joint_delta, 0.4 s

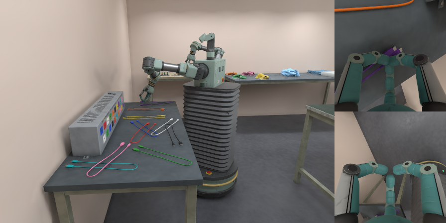R joints 148 71 -120 119 -121 116 25, 419 -411 269, 35 -13 -93, -87 32 -37, 13, tips 0 -14 133, 12 7 133, -12 7 133. L joints 108 44 -126 119 -144 96 100, 498 315 36, 32 37 -87, 56 67 49, 0, tips 0 3 131, 8 -5 132, -7 -5 132. Torso joints 274. Base. Camera -593 1687 487, 50 -81 -30, -85 -52 -2

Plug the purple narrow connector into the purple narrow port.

R500500500500500500500501t500500500i500500500m500500500 L513502503503509507490517t500483484i477514476m523514476 B500500500
